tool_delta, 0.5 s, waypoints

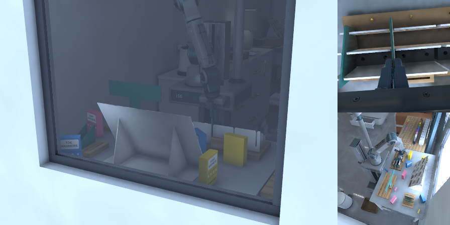R 202 592 1850, 12 97 23, 89 0 -46, 3. Base. Camera 1507, 0 29 96, 100 1 0

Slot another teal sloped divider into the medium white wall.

R494499523500500500497 B500500500
